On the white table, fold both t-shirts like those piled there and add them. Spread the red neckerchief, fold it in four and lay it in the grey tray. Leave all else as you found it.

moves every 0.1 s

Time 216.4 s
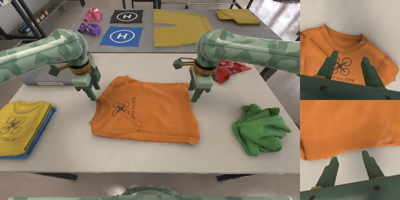C555 R542606330500600499499501600050e603542291 L443607332500600500500500600049e388551285 E500554

R505508525 L500507521
R505509524 L501507520
R505509522 L501508520
R505510521 L501509519
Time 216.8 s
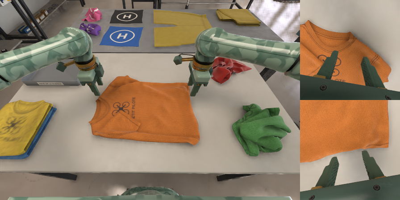C555 R544610339500600499499501600050e599545294 L443609340500600500500500600049e393553288 E500554

R505511520 L501510518
R505512519 L501511517
R504511517 L501510515
R502507510 L501506509
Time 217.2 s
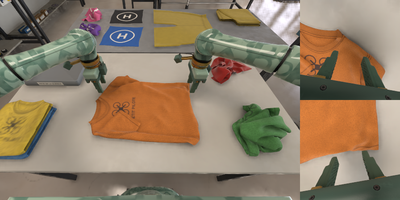C555 R546615347500600499499501600050e595548295 L443614347500600500500500600049e399555291 E500554

hold
R500499500
hold
hold
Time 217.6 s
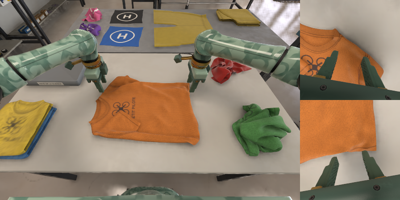C555 R547616349500600500499500600050e594549296 L443615349500600500500500600049e399556292 E500554

R498503499 L500503500
R496506499 L501507501
R494510499 L502511501
R494511499 L502512501
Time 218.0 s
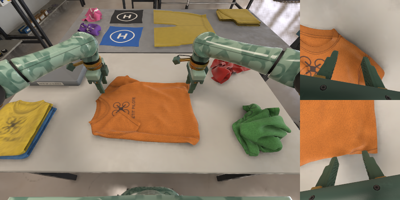C555 R545618349500600500499500600050e593550296 L444618349500600500500500600049e400557292 E500554

R495512499 L501512500
R496512499501500499500 L500512500
R497513499 L500513500500499500500
R498512499 L500512500
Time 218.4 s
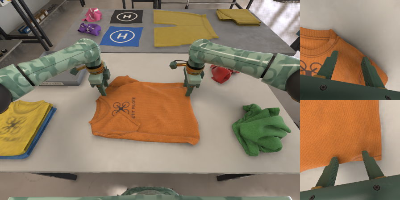C555 R543624349501600500499500600050e591553296 L444623350500600500499500600049e402560291 E500554

R499511500 L500511500
R499509500 L501509499
R500505499 L501505499
R500501499
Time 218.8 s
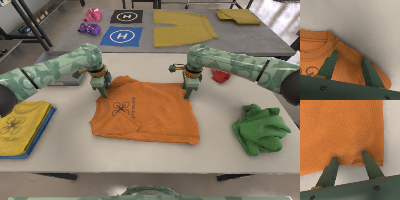C555 R543628349501600500499500600050e590555296 L444627349500600500499500600049e403562291 E500554

hold
hold
R500500500
R500501500 L499500500
R500502500 L500502500
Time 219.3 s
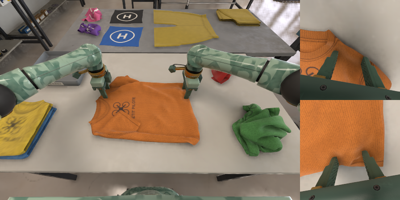C555 R543628349501600500499500600050e590556296 L444628350500600500499500600049e403562291 E500554

R500503499 L500503499
R500503499 L500503499
R500504499 L500503499
R500504500 L500504500
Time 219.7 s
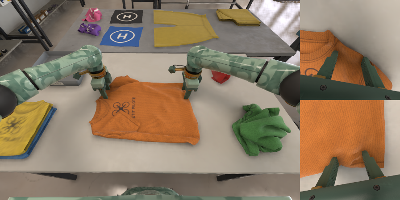C555 R543629349501600500499500600050e589556296 L444629350500600500499500600049e403563291 E500554

L500504500
hold
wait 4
L500503500
R500504500500501500493 L500503500500500500494
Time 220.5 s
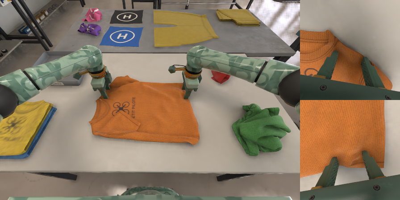C555 R543629349501600500499500600050e589556297 L444629350500600500499500600049e403563292 E500554

hold
R501503500501500500500
hold
R501504500501500500494 L500503499500500500493
